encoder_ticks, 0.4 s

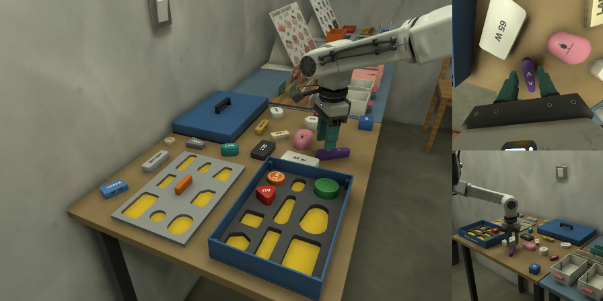R joints -74 76 113 92 -74 -68 116, 727 184 56, 0 0 -100, 64 -77 0, 41. Torso joints 533. Base. Camera 554 942 488, 47 -71 -52, -85 -53 -5
1210,2917,3334,3094,1201,1271,3372,41,533,0,0,2048

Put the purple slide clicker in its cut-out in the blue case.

1210,2913,3336,3092,1204,1275,3375,41,533,0,0,2048
